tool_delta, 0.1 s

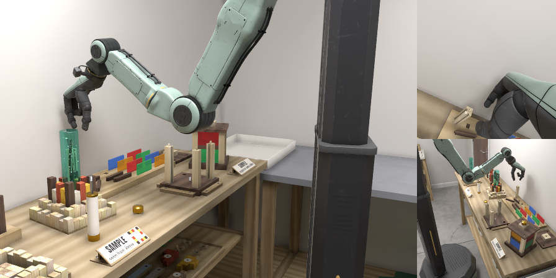R -408 261 1389, 2 100 0, -80 1 61, 20, tips 20 29 148, 20 83 150, 8 52 89, -13 49 80. Base. Camera 467, 0 21 98, 100 -1 0

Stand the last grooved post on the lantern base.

R514520540499501484499t500500500i500500500m500500500r500500499 B500500500
